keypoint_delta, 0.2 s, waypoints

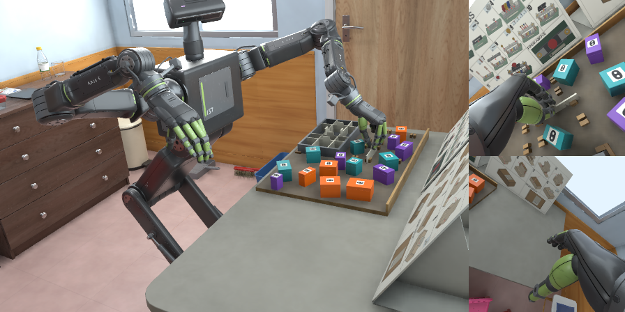R -145 407 963, 0 100 0, 80 0 -60, 96, tips 15 -12 123, 21 106 124, 4 106 125, -13 107 122, -28 104 102. L 376 605 1342, 6 100 -3, -85 7 52, 0, tips 15 -38 125, 24 -53 126, 7 -53 126, -10 -40 66, -21 -39 59. Camera 658, -4 41 91, 100 10 0

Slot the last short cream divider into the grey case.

R500500501501499500500499499 L500500500504501498496501502t501492497i499503498m499502498r500500498l500500499
